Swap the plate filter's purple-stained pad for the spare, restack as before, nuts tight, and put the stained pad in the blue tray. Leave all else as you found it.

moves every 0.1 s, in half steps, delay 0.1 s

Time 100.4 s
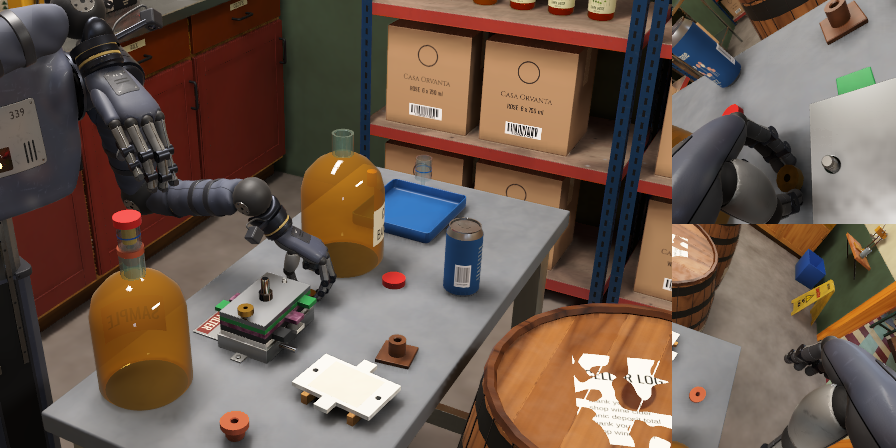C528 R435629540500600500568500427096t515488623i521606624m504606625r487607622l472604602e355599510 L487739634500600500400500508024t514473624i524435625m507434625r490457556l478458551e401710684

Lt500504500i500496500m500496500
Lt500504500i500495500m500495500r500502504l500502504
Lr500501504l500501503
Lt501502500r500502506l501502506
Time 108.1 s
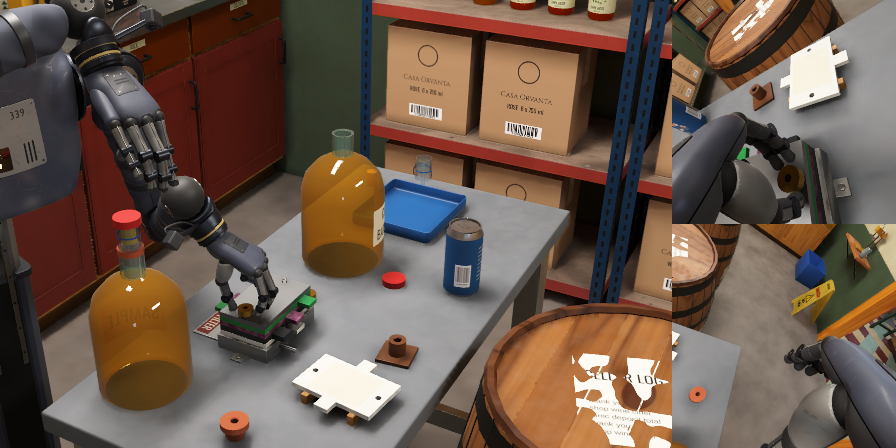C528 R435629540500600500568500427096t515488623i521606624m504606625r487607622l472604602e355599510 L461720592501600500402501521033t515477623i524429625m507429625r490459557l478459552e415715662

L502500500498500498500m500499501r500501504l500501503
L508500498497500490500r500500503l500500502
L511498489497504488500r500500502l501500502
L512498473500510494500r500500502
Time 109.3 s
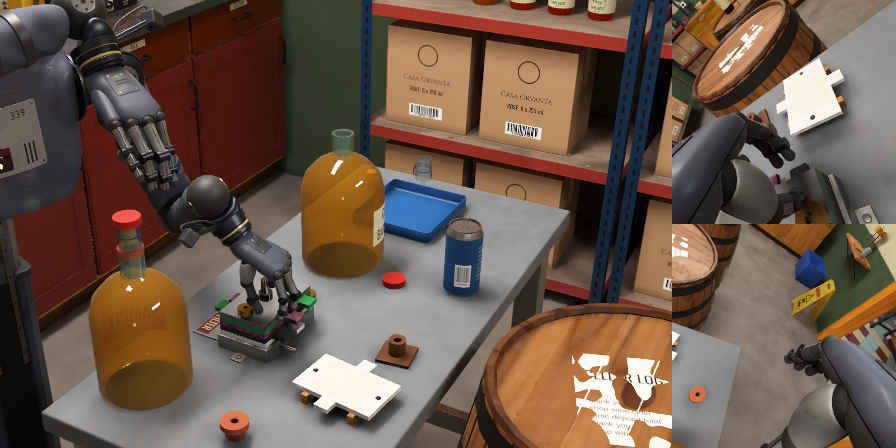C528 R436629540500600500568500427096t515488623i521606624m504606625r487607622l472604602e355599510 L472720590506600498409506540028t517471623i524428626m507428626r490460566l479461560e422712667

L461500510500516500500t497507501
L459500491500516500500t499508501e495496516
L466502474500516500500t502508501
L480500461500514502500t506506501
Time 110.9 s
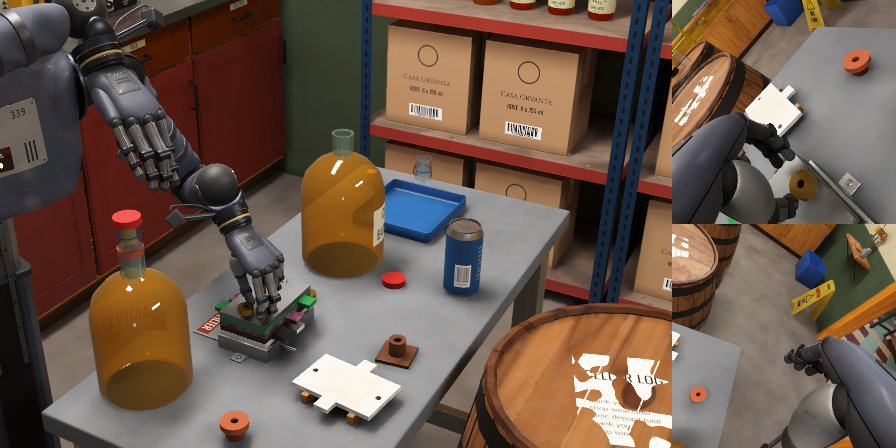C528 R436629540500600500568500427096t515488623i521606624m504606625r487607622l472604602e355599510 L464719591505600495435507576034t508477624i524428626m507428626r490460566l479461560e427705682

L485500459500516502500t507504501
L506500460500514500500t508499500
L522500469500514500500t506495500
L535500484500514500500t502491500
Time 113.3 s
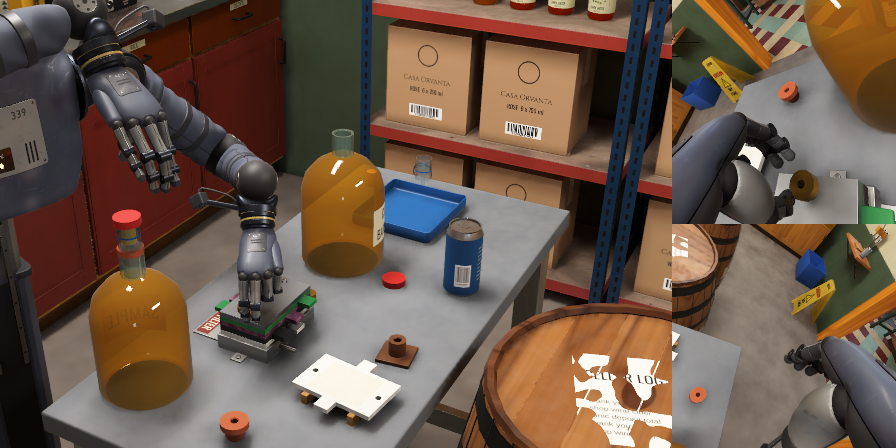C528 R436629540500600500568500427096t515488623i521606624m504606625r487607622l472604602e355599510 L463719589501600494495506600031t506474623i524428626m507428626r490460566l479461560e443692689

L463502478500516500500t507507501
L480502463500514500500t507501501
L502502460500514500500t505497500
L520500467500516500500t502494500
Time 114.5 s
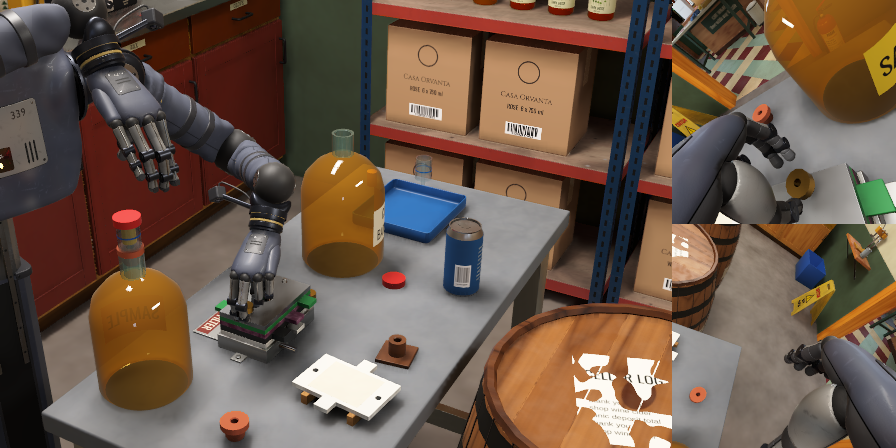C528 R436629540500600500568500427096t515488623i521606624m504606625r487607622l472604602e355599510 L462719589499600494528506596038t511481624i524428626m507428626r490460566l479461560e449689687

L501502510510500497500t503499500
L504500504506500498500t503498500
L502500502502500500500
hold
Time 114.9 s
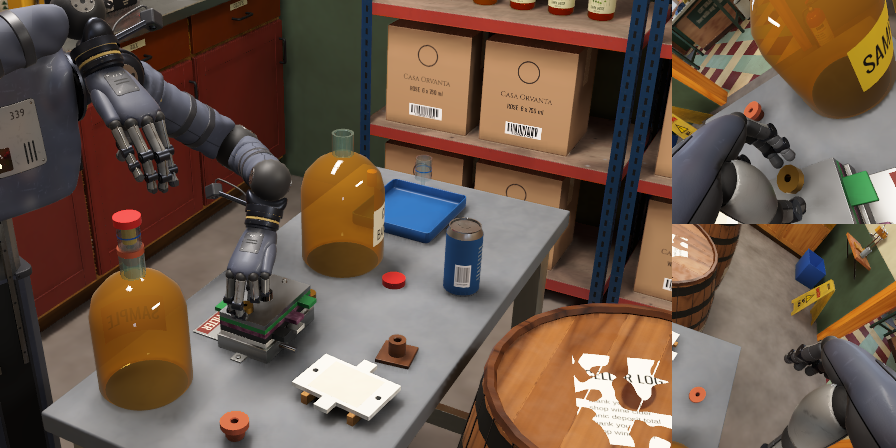C528 R436629540500600500568500427096t515488623i521606624m504606625r487607622l472604602e355599510 L461719591501600500530500595037t514480625i524428626m507428626r490460566l479461560e450687688

hold
L498500494494500502500
L493500488488500503500
L481500487490500503500
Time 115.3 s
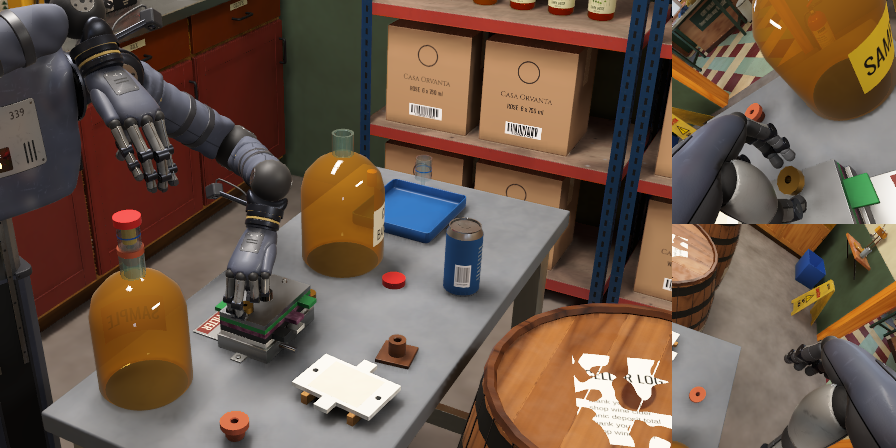C528 R435629540500600500568500427096t515488623i521606624m504606625r487607622l472604602e355599510 L461719591500600498530502596037t515479625i524428626m507428626r490460566l479461560e450687688

L467498488
L468498476t500496499
R498500498 L482500463
L504500460t498495499
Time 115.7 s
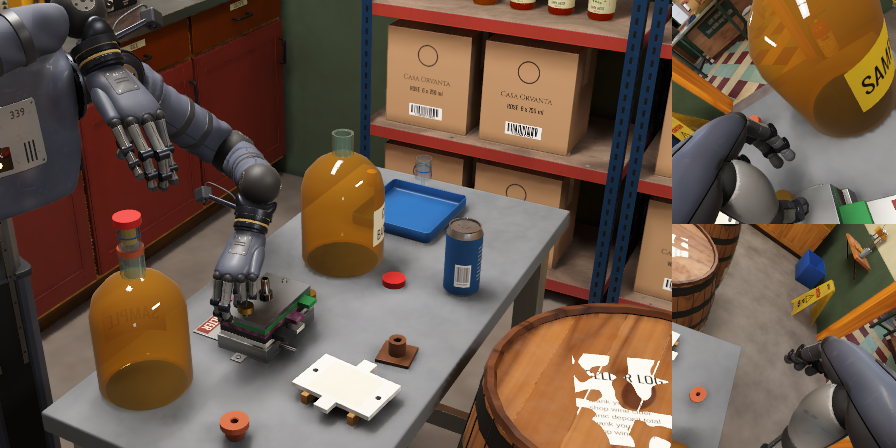C528 R435629540500600500568500427096t515488623i521606624m504606625r487607622l472604602e355599510 L455719587498600494529506595038t517481625i524428626m507428626r490460566l479461560e448690687

L524500466
L539500484t496500500
L542500505t496503500
L534500526
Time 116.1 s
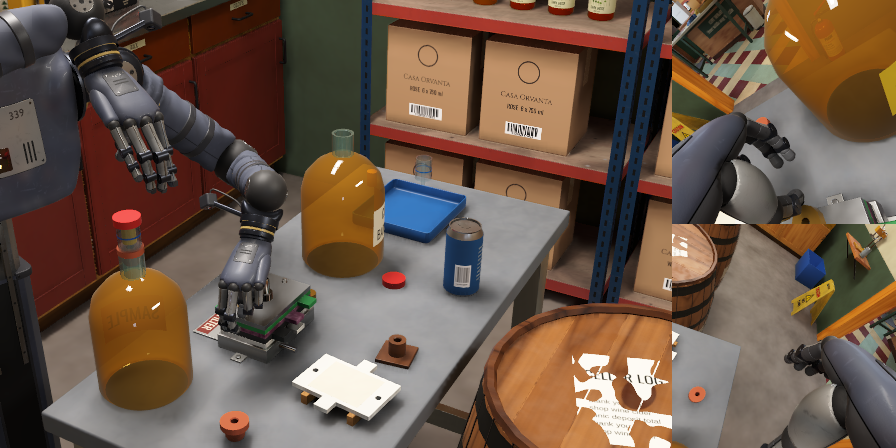C528 R435629539500600500568500427096t515488623i521606624m504606625r487607622l472604602e355599510 L459718580498600494529506595031t516473624i524428626m507428626r490460566l479461560e450692680

L518500539t499506501
L494502540t501506501
L480500535502500500500t502504501
L484500525508500498500
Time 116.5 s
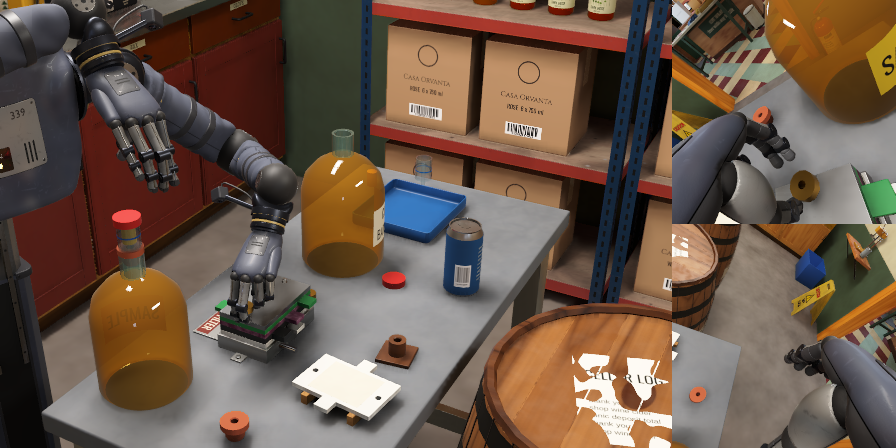C528 R436629540500600500568500427096t515488623i521606624m504606625r487607622l472604602e355599510 L463719588499600494529506595038t511480624i524428626m507428626r490460566l479461560e450688686

L495502516512500495500t503500500
L502502508t502499500
Lt501498500
hold
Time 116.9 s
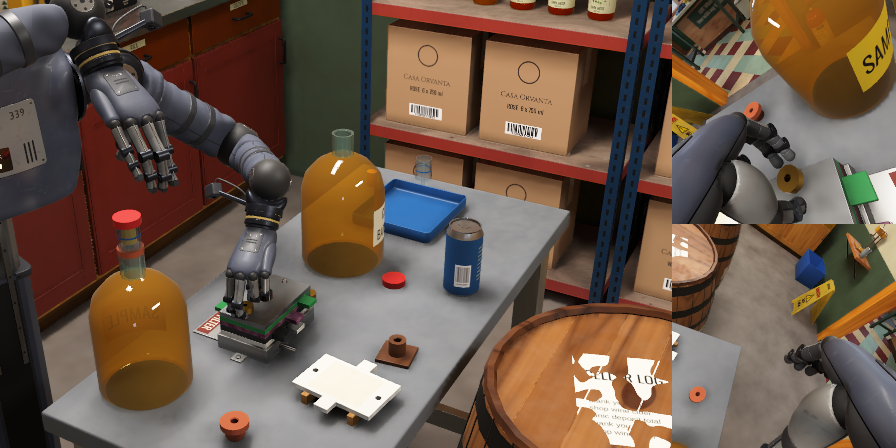C528 R435629540500600500568500427096t515488623i521606624m504606625r487607622l472604602e355599510 L461719591501600499530501596038t515481625i524428626m507428626r490460566l479461560e451686688

hold
Lt500496500i499506500m500505500
Lt500489500
Lt500495500i500507500m500506500
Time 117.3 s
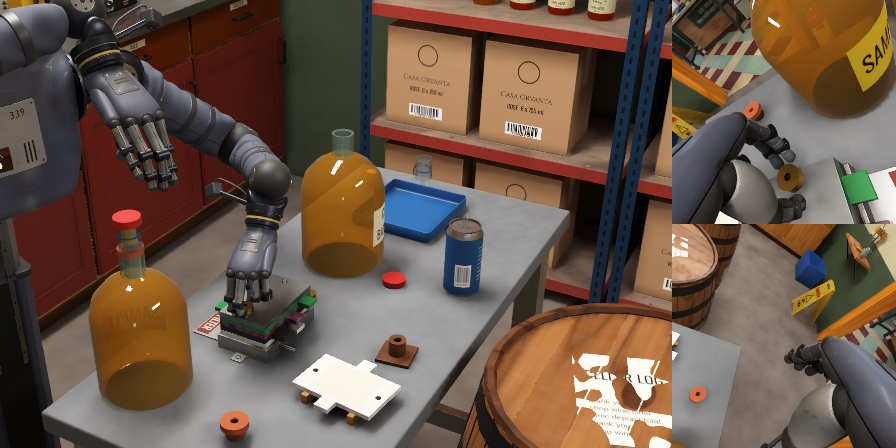C528 R435629540500600500568500427096t515488623i521606624m504606625r487607622l472604602e355599510 L461719591500600499530501596031t515477625i524431626m507430626r490460566l479461560e451686688

Lt500495500i500506500m500506500
Lt500498499i500502499m500501499
Lt501491498i499503499m500502499r500500499l500500499
Lt502485496i499506498m499504498r500500497l501500497
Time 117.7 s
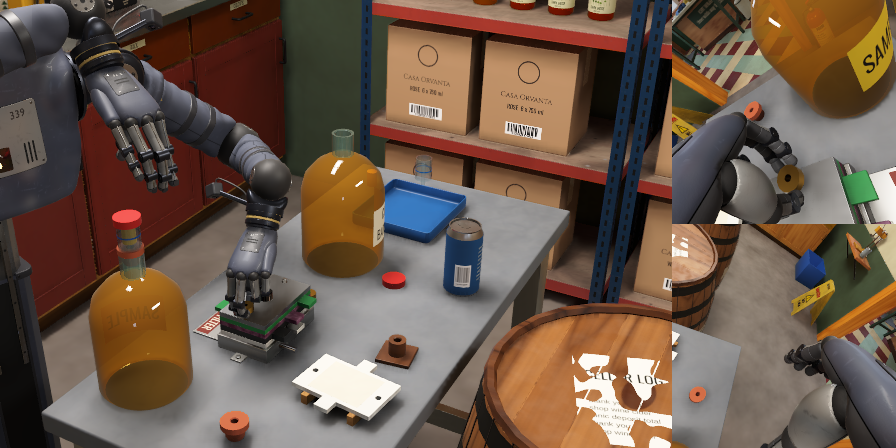C528 R435629540500600500568500427096t515488623i521606624m504606625r487607622l472604602e355599510 L461719591500600499530501596024t515473625i524435626m507434625r490460566l479461560e451686688

Lt502482495i499509497m499507497
L500500500500498500500r500500497l501499497
L500498500500484500500m500507497r500500497
L500498500500466500500i498509498m500507498r500500497l500500498e479514509
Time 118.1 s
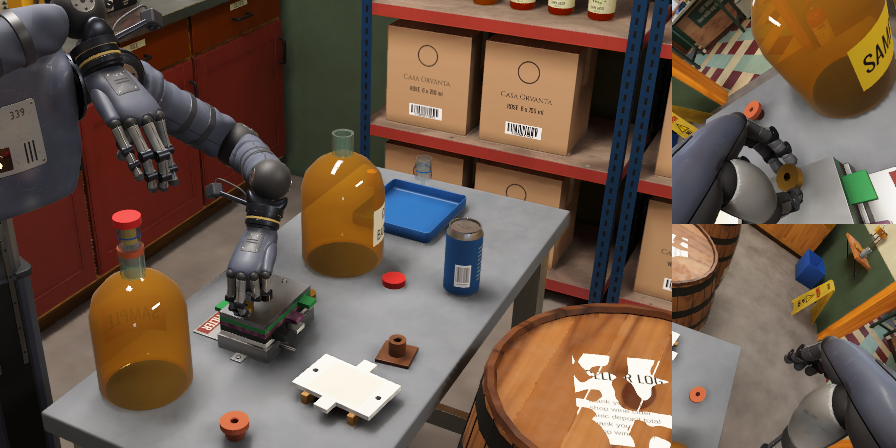C528 R436629540500600500568500427096t515488623i521606624m504606625r487607622l472604602e355599510 L462719591500600499528500596021t515471624i524435625m506435625r490460562l479460556e450686688

L498500500500434500500r500500497l500500498
L498500500500408500500r500500497l500500498e440548504
L500498500500394500500
L500498498500390500500r500499498l500499498
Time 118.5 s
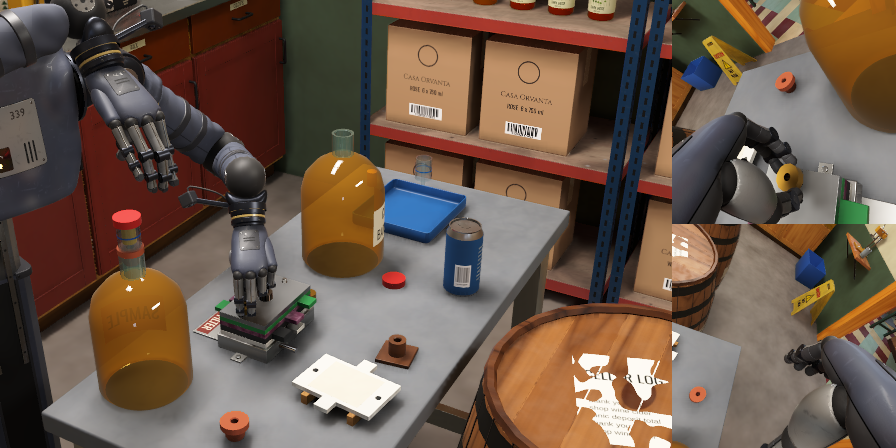C528 R436629540500600500568500427096t515488623i521606624m504606625r487607622l472604602e355599510 L461719592500600500485500599021t515471624i524435626m506435625r491460559l479460554e443692690

L500498498500390498500
L500498498502390498500
L502498498502390500500r499499499l500499499
L502496498502398500500
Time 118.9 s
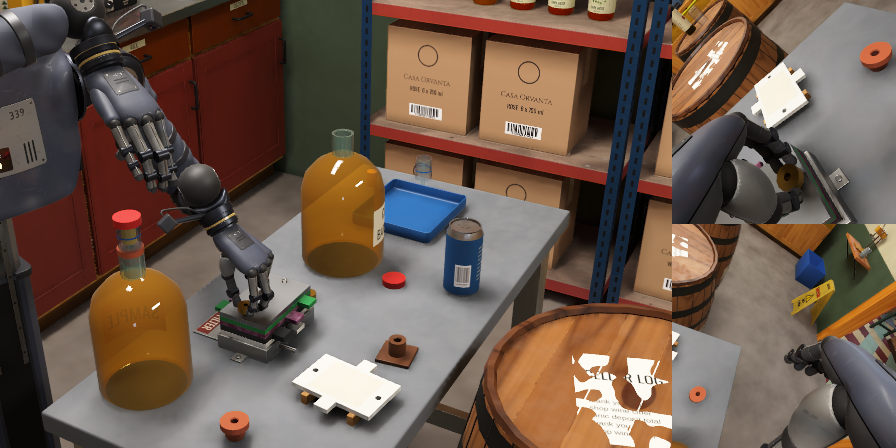C528 R435629540500600500568500427096t515488623i521606624m504606625r487607622l472604602e355599510 L461719592500600499413500549021t515471624i524435626m506435625r491459557l479459552e428707677

L500496498502436498500
L500496498502476498500t501483495i499509497m500506498r500498499
L500498502
L500498502
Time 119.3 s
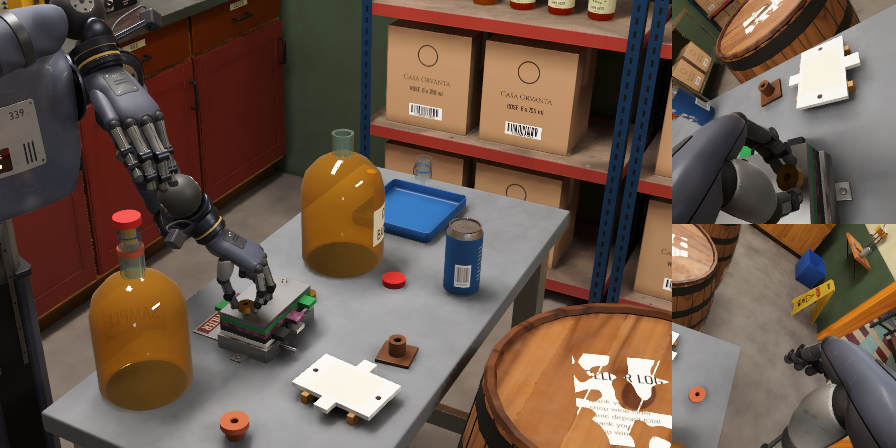C528 R435629539500600500568500427096t515488623i521606624m504606625r487607622l472604602e355599510 L461718591501600500401501512021t515471624i524436626m506435625r490458556l478458551e422713661

hold
hold
hold
hold
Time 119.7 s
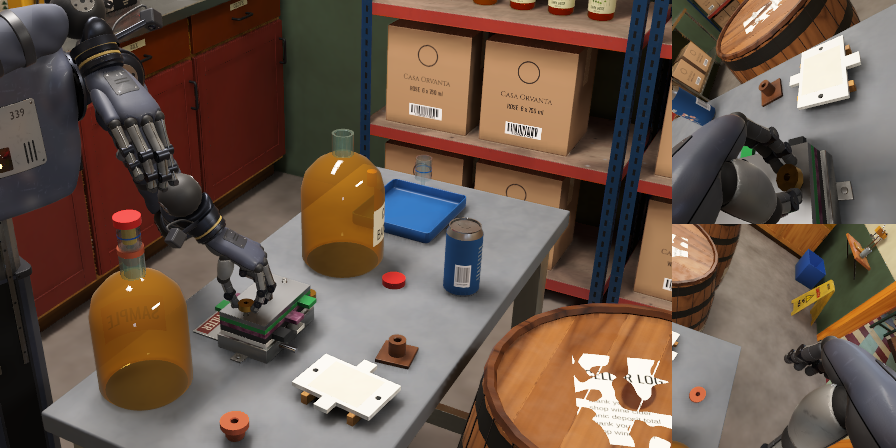C528 R435629540500600500568500427096t515488623i521606624m504606625r487607622l472604602e355599510 L461718592501600500401501513021t514471624i524436625m506435625r490457556l478458551e422713661

L500486500
L500472500500506500500
L502470494500520500500
L503476486500532500500
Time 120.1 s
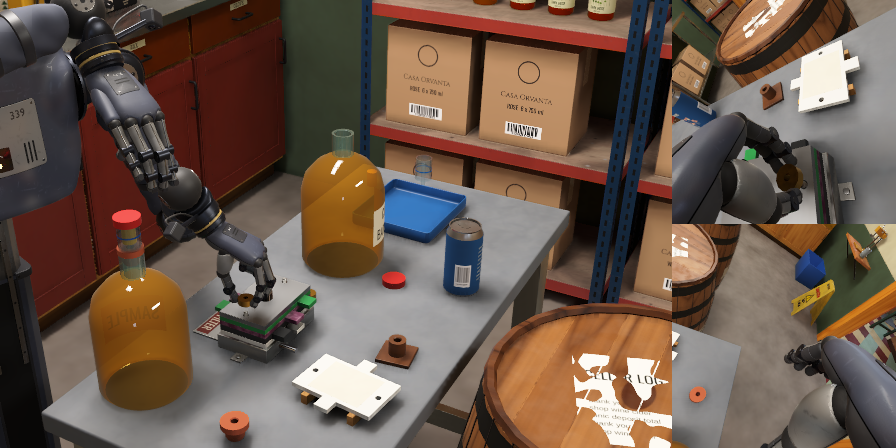C528 R435629540500600500568500427096t515488623i521606624m504606625r487607622l472604602e355599510 L461714591501600500401501516021t514471624i524436625m506435625r490457556l478458551e423713660

L505486480500538500500
L506498474500540500500
L508508469500540500500
L508514465500540502500
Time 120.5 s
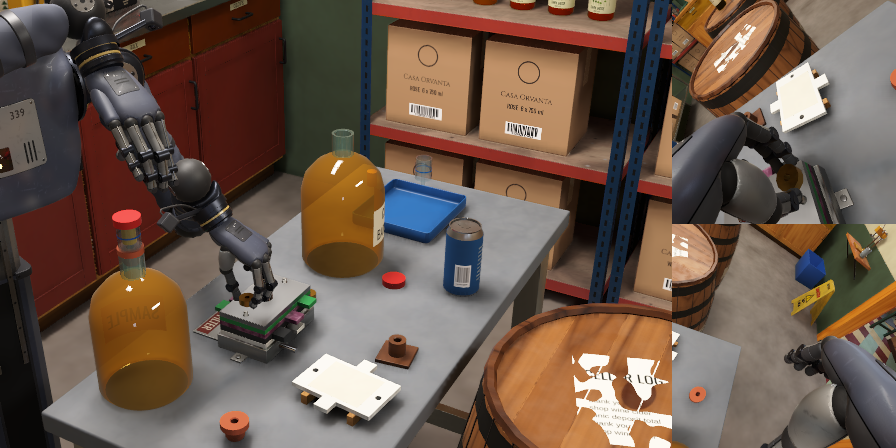C528 R435629540500600500568500427096t515488623i521606624m504606625r487607622l472604602e355599510 L463712586501600500410501543021t514471624i524436625m506435625r490457556l478458551e428711661

L508518463500538502500
L508522461498538500500
L509526459498540498500t503483495
L509528459498540500500
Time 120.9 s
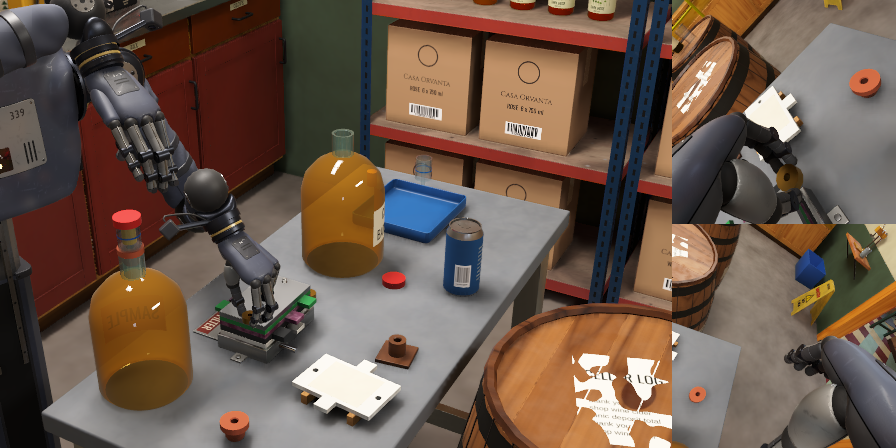C528 R435629540500600500568500427096t515488623i521606624m504606625r487607622l472604602e355599510 L465717578500600500426500567021t514471624i524436625m506435625r490457556l478458551e432709663

L509530459500538500500
L509532459500538500500
L510532461498540500500
L508534463498540500500
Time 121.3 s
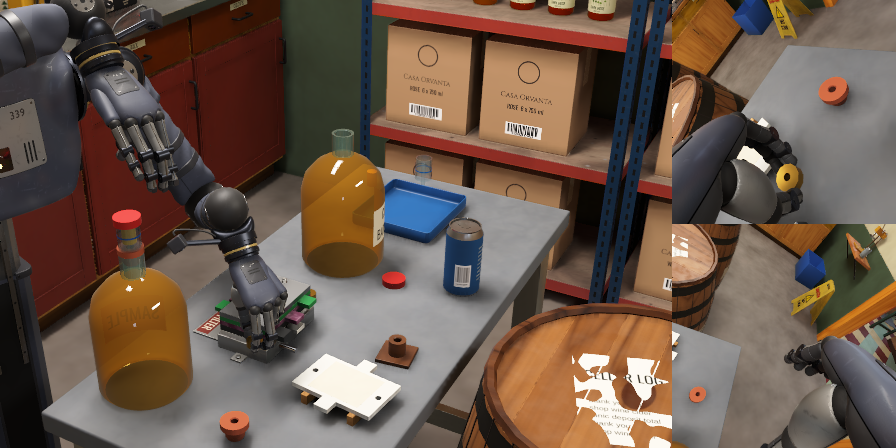C528 R435629540500600500568500427096t515488623i521606624m504606625r487607622l472604602e355599510 L467722571500600500445500584021t515471624i524436625m506435625r490457556l478458551e437707662

L508536467500540500500
L506538472500540500500
L507540478498538500500
L505540484498536500500
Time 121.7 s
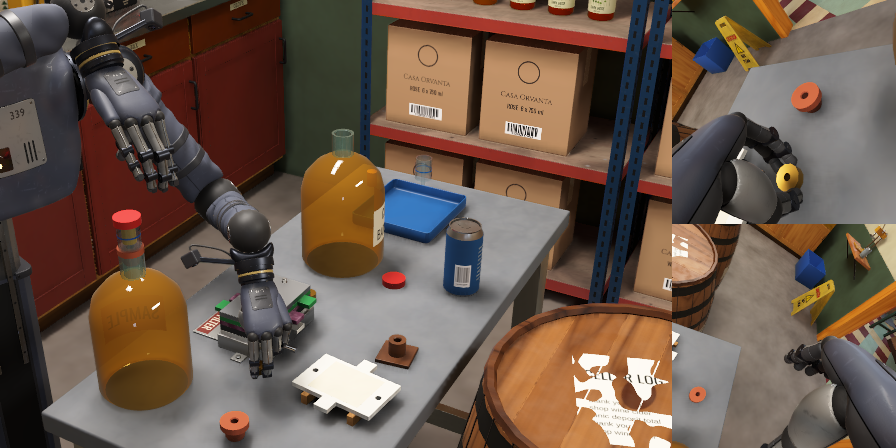C528 R435629540500600500568500427096t515488623i521606624m504606625r487607622l472604602e355599510 L469731563500600500476500597021t515471624i524436625m506435625r490457556l478458551e443704660

L502538492500524500500
L500532498500512500500
L498520500
hold
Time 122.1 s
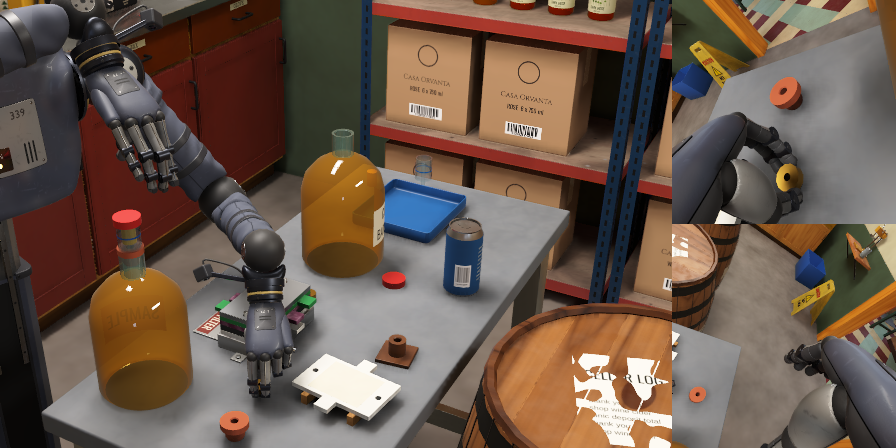C528 R436629540500600500568500427096t515488623i521606624m504606625r487607622l472604602e355599510 L469739561500600500491500600021t515471624i524436625m506435625r490457556l478458551e445703660

hold
hold
Lt502492498i499505499m500503499
Lt500501500i500501500m500501500
Lt500501500i500499500m500498500
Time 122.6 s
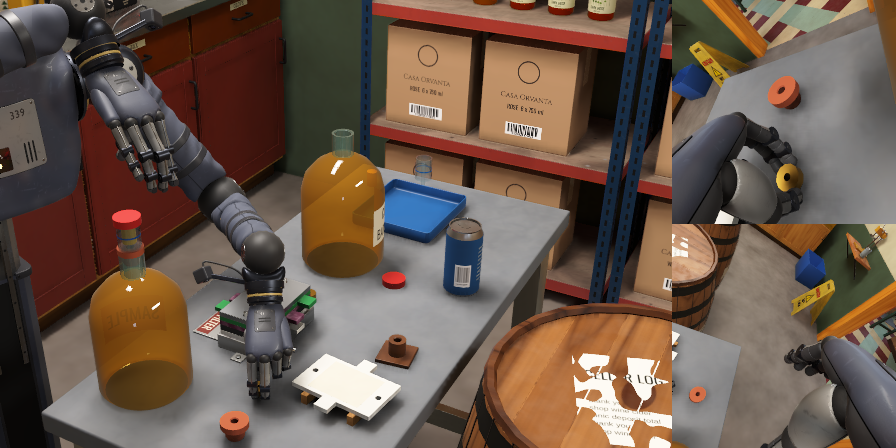C528 R435629540500600500568500427096t515488623i521606624m504606625r487607622l472604602e355599510 L469739561500600500491500600021t515471624i524436625m506435625r490457556l478458551e445703660

Lt500502500i500497500m500497500
L500500500t500503500i500496500m500496500
Lt500507500i500492500m500493500r500501502l500501501
Lt500514500i500485500m500485500r500503503l500500503
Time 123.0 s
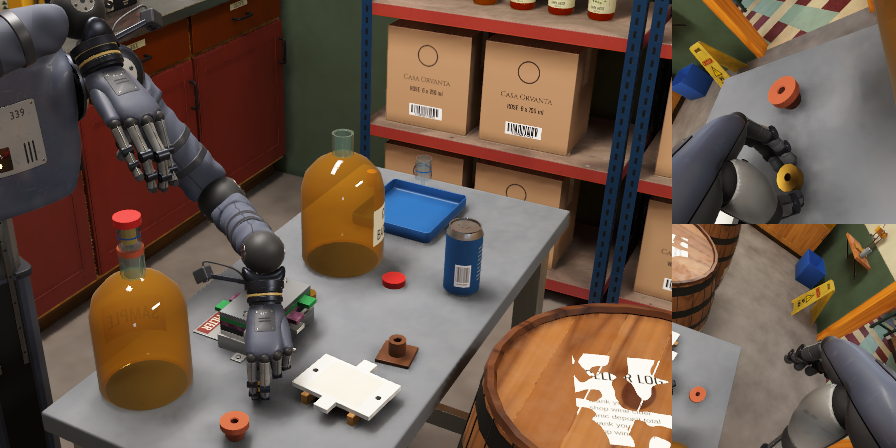C528 R435629540500600500568500427096t515488623i521606624m504606625r487607622l472604602e355599510 L469739561500600500491500600026t515474625i524433626m506432625r490457556l478458551e444703660

Lt500521500i500479500m500479500r500502506l500501503
Lt500525500i499476500m500476500r500501504l501502506
Lt500524498i499478498m500477499
Lm500485499r500500502l500500503
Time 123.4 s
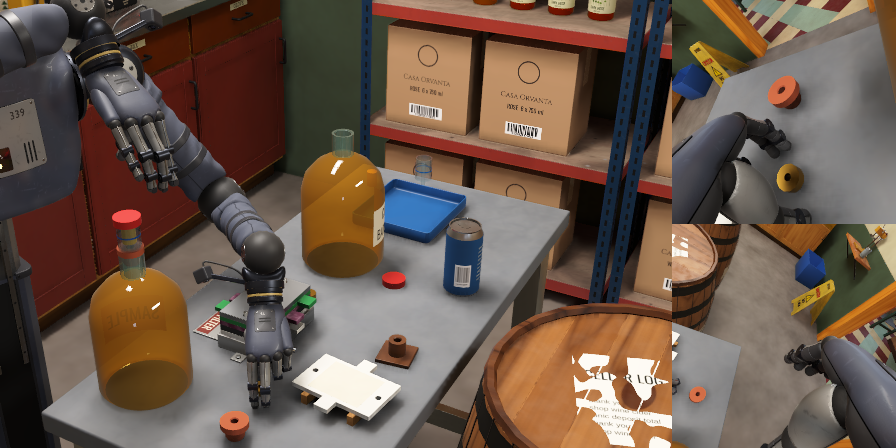C528 R435629540500600500568500427096t515488623i521606624m504606625r487607622l472604602e355599510 L469739561500600500491500600072t515496625i524409626m506409626r490460561l478460555e445703660

Li500493499r500500502l500500502
Lm500498500r500500502
Lr500500502
Lr500500502
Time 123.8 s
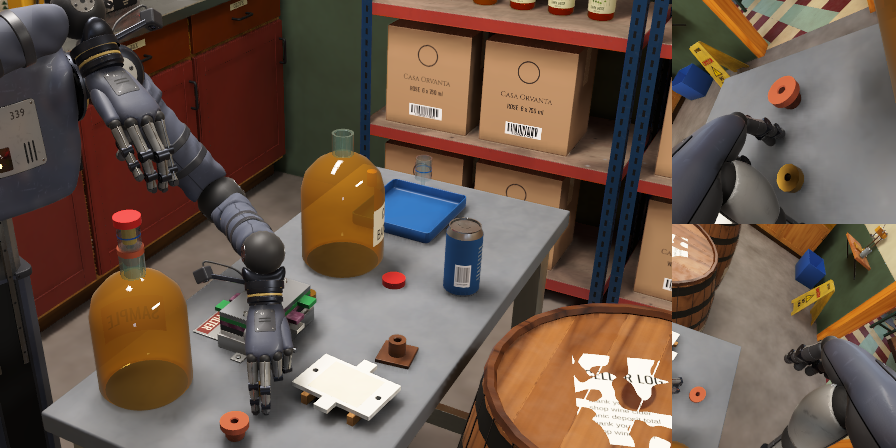C528 R435629540500600500568500427096t515488623i521606624m504606625r487607622l472604602e355599510 L469739561500600500491500600096t515511623i524395624m506395625r490460563l478461559e445703660

Lr500500502
hold
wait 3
L500488500500498500500
L500468500500496500500
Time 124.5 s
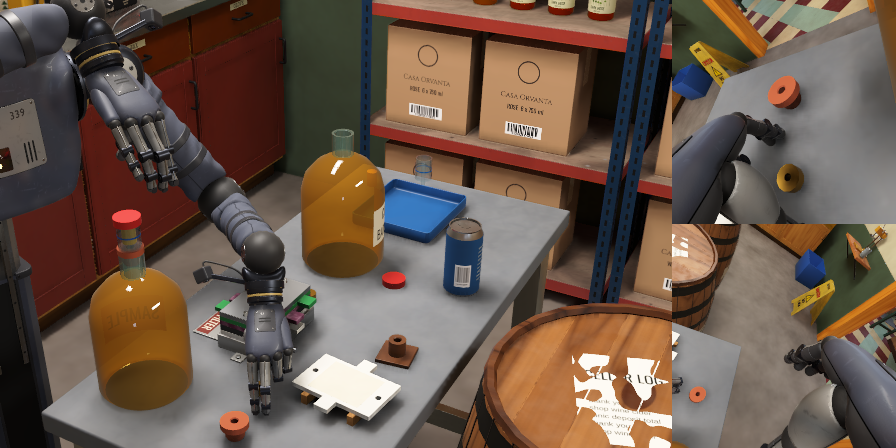C528 R435629540500600500568500427096t515488623i521606624m504606625r487607622l472604602e355599510 L469739561500600500491500600096t515512623i524395624m506394625r490460566l478461559e445703660

L500442500500490500500
L500422502500478500500
L498414508500470500500
L499414518500464498500
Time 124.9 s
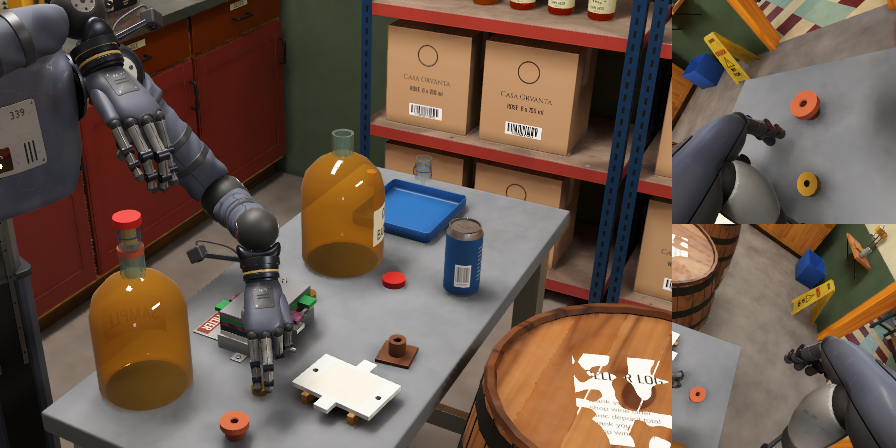C528 R436629540500600500568500427096t515488623i521606624m504606625r487607622l472604602e355599510 L469726561500600500479500598096t515512623i524395624m506394625r490460566l478461559e446702659

L500422532500462498500
L501434544500462500500
L502450560500464500500
L501464574500464500500
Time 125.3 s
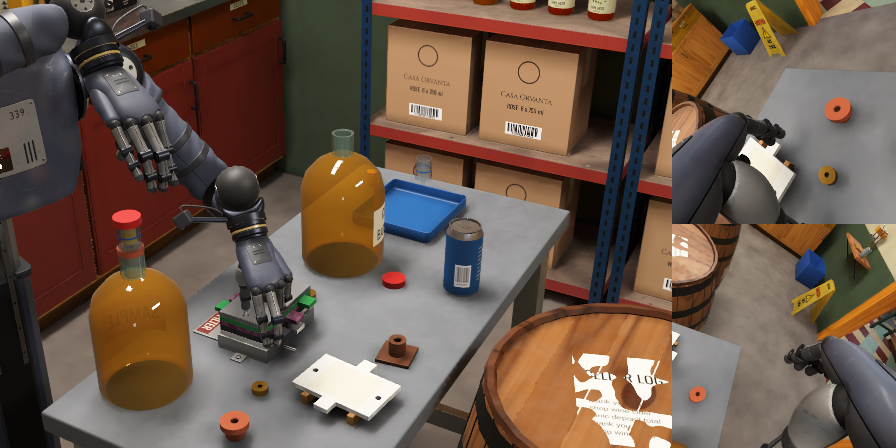C528 R435629540500600500568500427096t515488623i521606624m504606625r487607622l472604602e355599510 L469710569501600499453501588096t515512623i524395624m506394625r490460566l478461559e447701660

L499480588500462500500e477504554
L500492598502462500500e466504568
L502504600502464500500e459500577
L502512598502464500500e453500577
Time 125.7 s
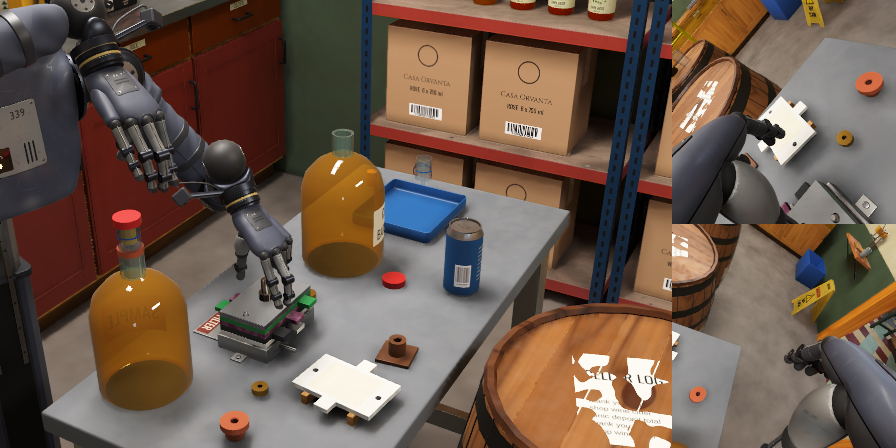C528 R435629540500600500568500427096t515488623i521606624m504606625r487607622l472604602e355599510 L469706588502600499431502572096t515512623i524395624m506394625r490460566l478461559e442702671

L501526584502464500500e446502567
L500540564502466500500e443506552
L500538540502474500500
L499520516
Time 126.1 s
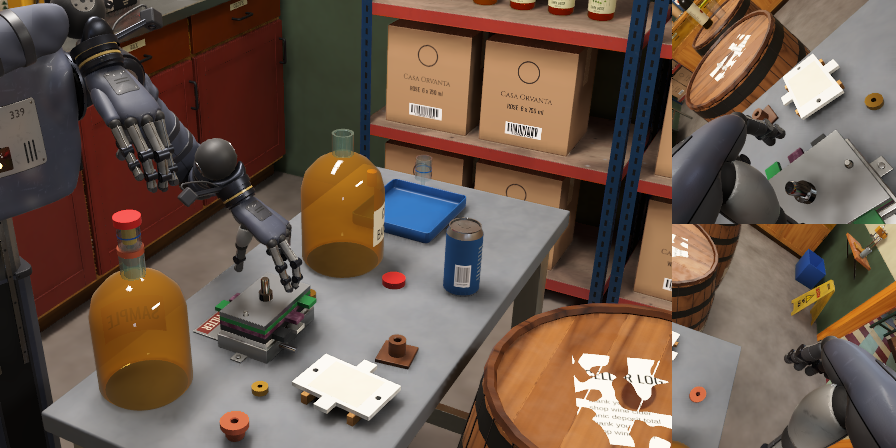C528 R435629540500600500568500427096t515488623i521606624m504606625r487607622l472604602e355599510 L469711603502600499416502554096t515512623i524395624m506394625r490460566l478461559e431702685

L500506502500496500500
L500502498500500500500
hold
hold
hold
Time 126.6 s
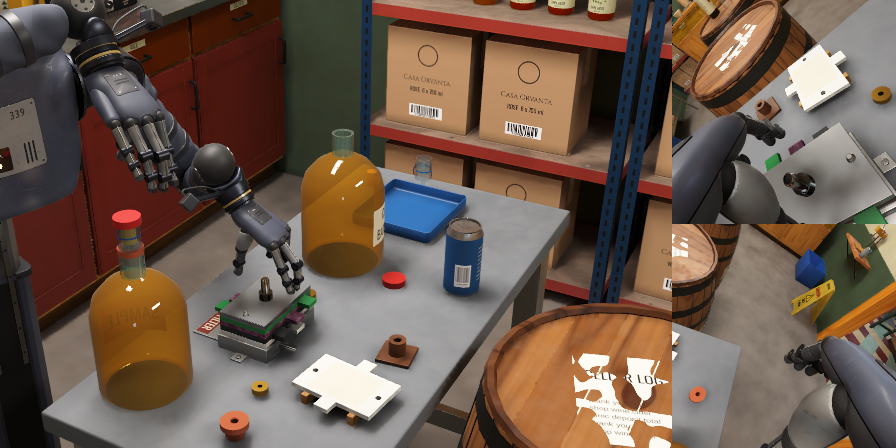C528 R436629540500600500568500427096t515488623i521606624m504606625r487607622l472604602e355599510 L469714605502600500413502549096t515512623i524395624m506394625r490460566l478461559e428703687

hold
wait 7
L500522500
L500544500500498500500
L500548500
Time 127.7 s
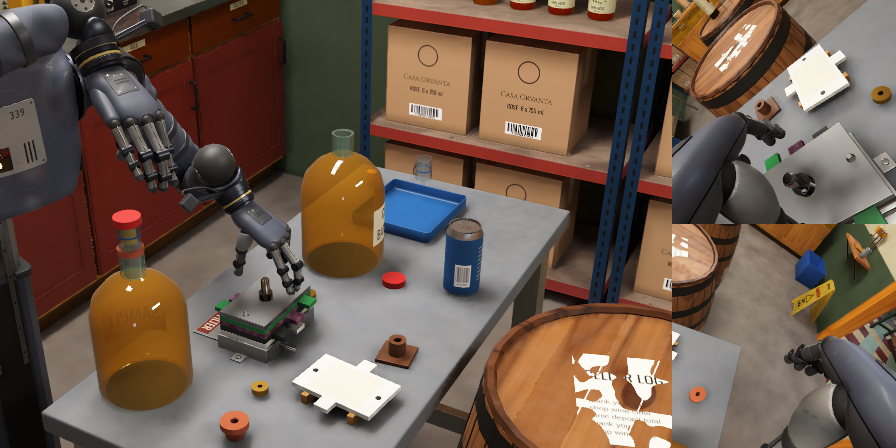C528 R435629540500600500568500427096t515488623i521606624m504606625r487607622l472604602e355599510 L469715605502600500413502550096t515512623i524395624m506394625r490460566l478461559e427703687

L500540500
L500524500
hold
hold
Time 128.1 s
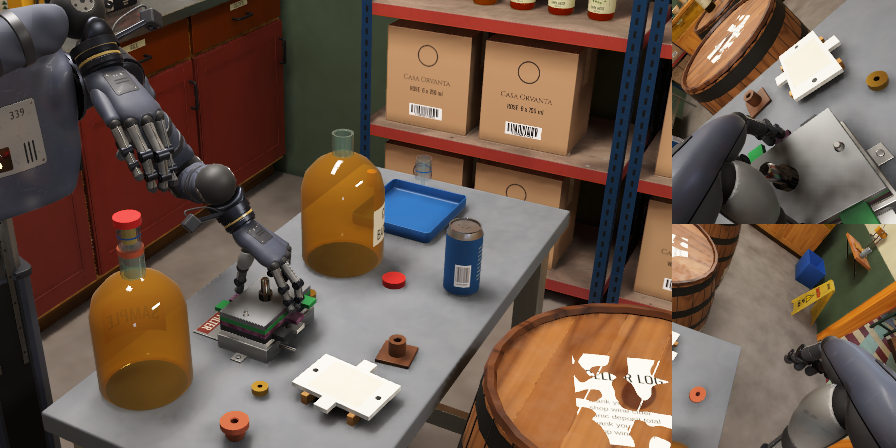C528 R435629540500600500568500427096t515488623i521606624m504606625r487607622l472604602e355599510 L469724605502600500413501549096t515512623i524395624m506394625r490460566l478461559e422704689

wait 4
Lt500494501i500504501m500503500
Lt500490501i500507501m500510500
Li500507501m500505500
Lt500498501i500501500m500501500
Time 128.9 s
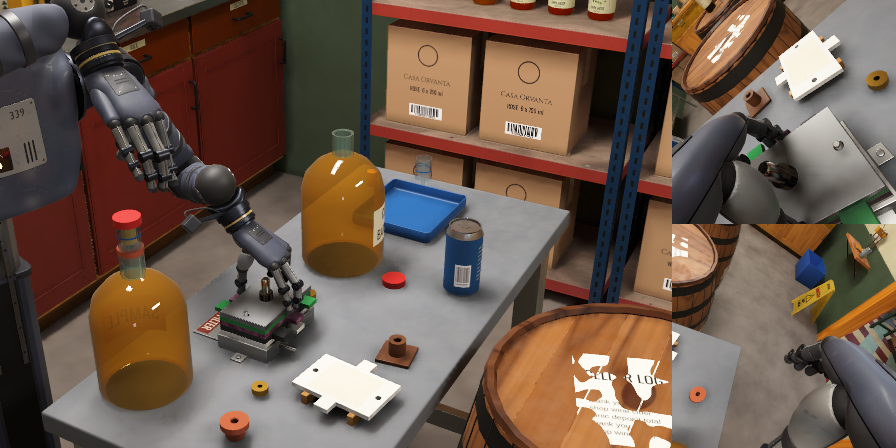C528 R435629540500600500568500427096t515488623i521606624m504606625r487607622l472604602e355599510 L469724605502600500413502549093t515507623i524399625m506399625r490460566l478461559e422704689

Lt500489502i500505502m500505501r500500499
Lt501478503i500510503m500510501r500500497l501500498
L500498500t501468501i499516503m500515500
L500488500r500500497l501500497
L500474500r500500497
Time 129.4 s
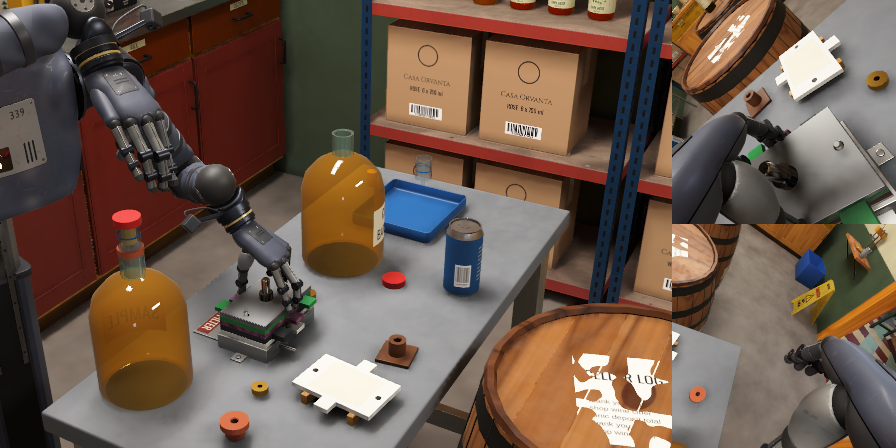C528 R435629540500600500568500427096t515488623i521606624m504606625r487607622l472604602e355599510 L469724605502600500413502549091t515506624i524399626m506399625r490460564l479461558e422704689

L500464500r500500497l500500498
L500462500r500500497l500500498
L500472500
L500486500r500499497l500499498
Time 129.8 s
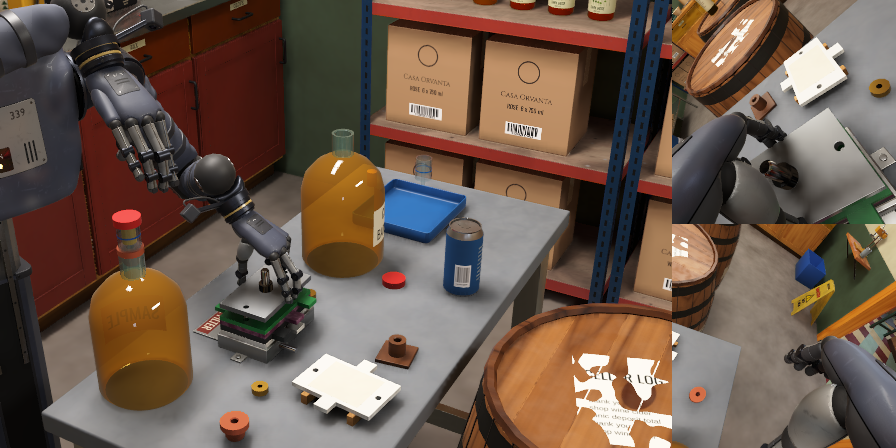C528 R436629540500600500568500427096t515488623i521606624m504606625r487607622l472604602e355599510 L469718605502600500413502549091t515505624i524399626m506399625r490460560l479461555e425703688

hold
Ll500499498
L500496500r499499498l500499498
L510482503500498500500
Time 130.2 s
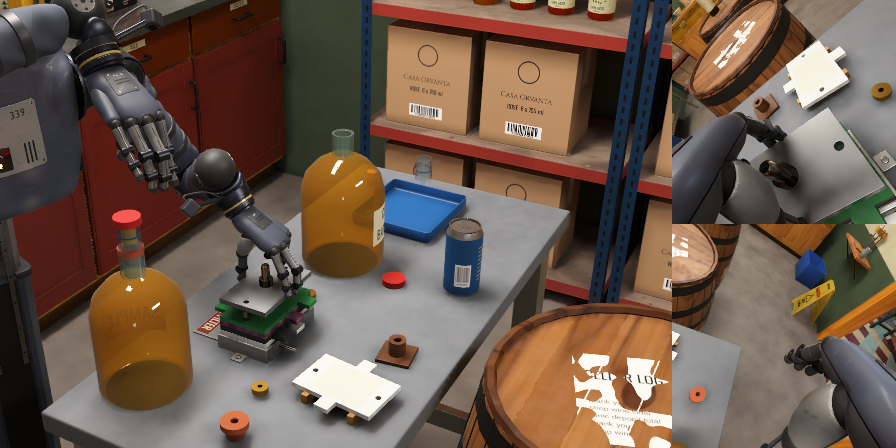C528 R436629540500600500568500427096t515488623i521606624m504606625r487607622l472604602e355599510 L470716605502600500413502549091t515505624i524399626m506399625r490459558l479460553e426703687

L527464508500492500500
L553460517500488500500r500498499l500499499
L576470523498486500500
L590482528498486500500
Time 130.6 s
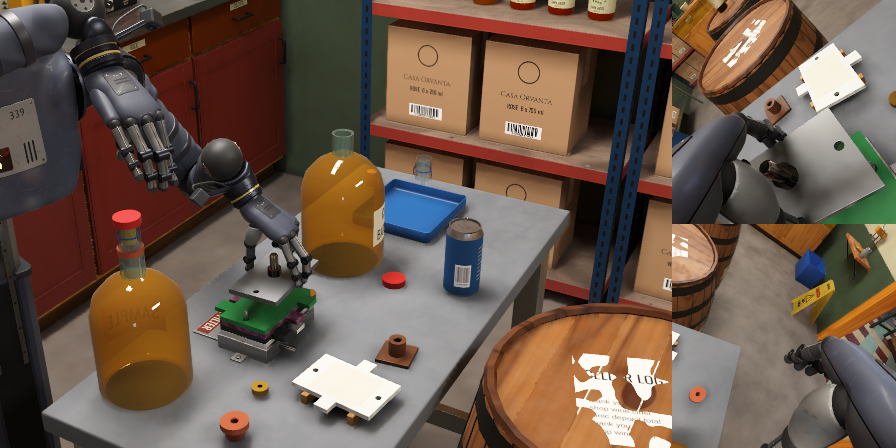C528 R435629540500600500568500427096t515488623i521606624m504606625r487607622l472604602e355599510 L475711607502600500410502544091t515505624i524399626m506399625r490458556l478458551e431702685

L594492530500488500500
L594504530500488500500
L590516528500486498500
L580536525500484498500
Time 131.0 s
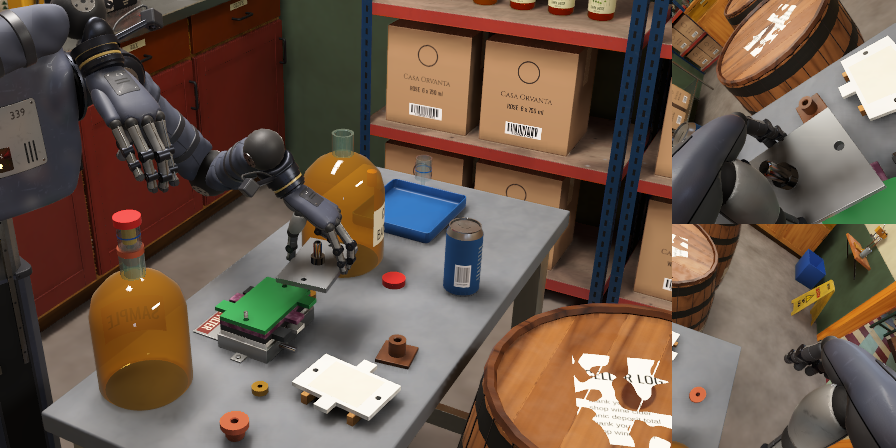C528 R436629540500600500568500427096t515488623i521606624m504606625r487607622l472604602e355599510 L495709614501600499407501536091t515505624i524399626m506399625r490457555l478458551e437699685

L567556522498484498500
L549576517498484500500
L529590510500484500500e476518494
L512586503500488498500
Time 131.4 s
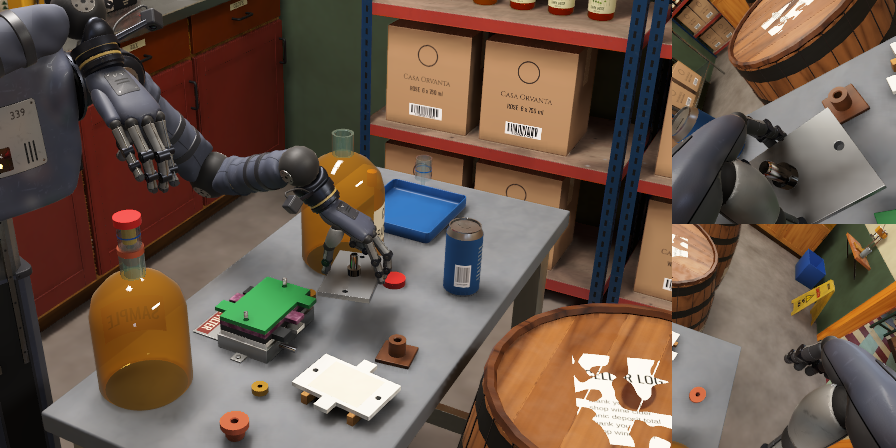C528 R436629540500600500568500427096t515488623i521606624m504606625r487607622l472604602e355599510 L510721619501600498403501525091t515505624i524399626m506399625r490457555l478458551e436700683

L502576500500490498500
L496556498
L496538498
L498520500
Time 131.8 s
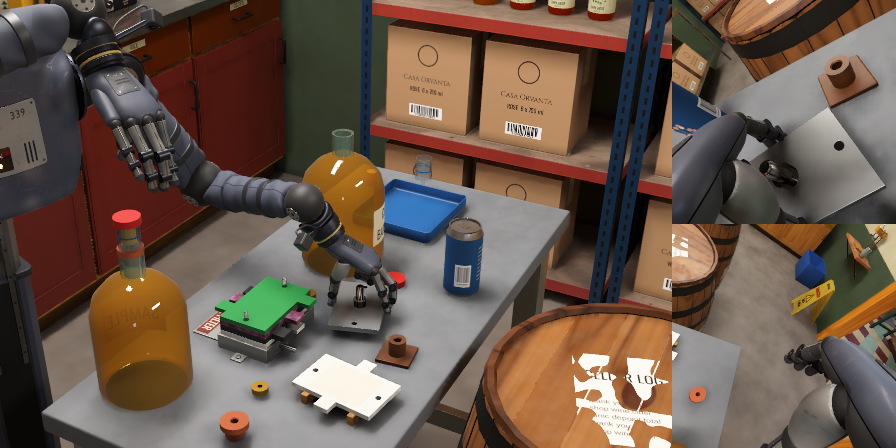C528 R436629540500600500568500427096t515488623i521606624m504606625r487607622l472604602e355599510 L512737619501600499402501518091t515505624i524399626m506399625r490457555l478458551e431704681

hold
hold
hold
hold
L498500500t500482502i500509502m500509501
